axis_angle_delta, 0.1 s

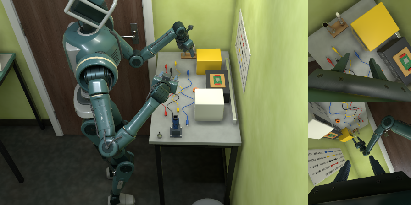R 370 -176 355, 32 90 -31, -90 39 18, 56. L 553 243 165, 30 16 -94, 49 -87 1, 60. Base. Camera 204 -1385 1376, 5 72 -70, 99 -13 -6

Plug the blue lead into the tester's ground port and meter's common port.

right position: 0.7 0.4 -2.4; rotation: -0.89 -0.17 0.43 9.7; gripper: 3.9
left position: -1.1 0.2 -0.1; rotation: -0.01 0.03 1.00 1.2; gripper: 3.2
base: 0.0 0.0 0.0
